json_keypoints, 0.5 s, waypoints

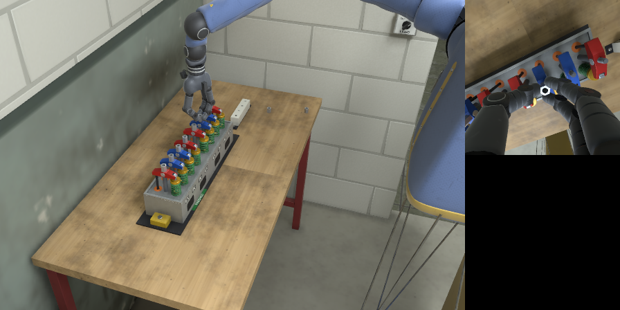R 917 -232 210, -1 -1 -100, -45 -89 1, 2, tips 0 -13 176, 15 13 178, -15 10 178. Base. Camera 251 1156 1162, 29 -75 -60, -93 -36 0
{"arm": {"points": [917.8, -231.1, 329.9, 921.8, -221.9, 209.8, 911.7, -242.0, 210.0], "thumb": [0.0, -13.5, 176.0], "index": [15.2, 12.6, 177.6], "middle": [-15.2, 10.5, 177.7]}, "base": [0.0, 0.0, 0.000]}

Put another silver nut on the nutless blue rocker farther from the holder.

{"arm": {"points": [920.1, -234.7, 327.8, 927.7, -228.8, 207.8, 910.4, -238.9, 207.9], "thumb": [0.0, -4.7, 172.6], "index": [15.2, 5.8, 175.1], "middle": [-15.2, 3.7, 175.0]}, "base": [0.1, 0.0, 0.000]}
